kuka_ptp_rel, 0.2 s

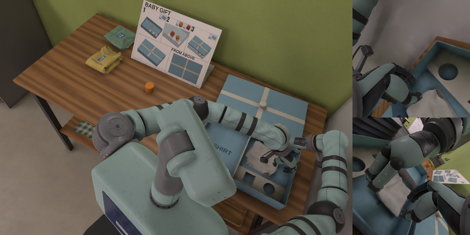R joints 73 39 -53 49 139 -97 -62, 599 -161 80, 8 6 -99, -30 95 3, 28, tips 13 19 104, 18 60 105, 3 60 105. L joints 87 6 -70 59 88 -60 12, 522 -187 80, 8 7 -99, -30 95 4, 28, tips 13 -19 104, 18 -60 105, 3 -59 105. Torso joints 230. Base. Camera -86 -112 994, 44 34 -83, 69 -72 7

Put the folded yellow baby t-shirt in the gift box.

R: PTP_REL {A1 0.95, A2 0.58, A3 -0.53, A4 2.80, A5 -0.85, A6 0.44, A7 2.85}
L: PTP_REL {A1 -0.35, A2 2.94, A3 0.49, A4 4.74, A5 -0.47, A6 -0.02, A7 2.02}
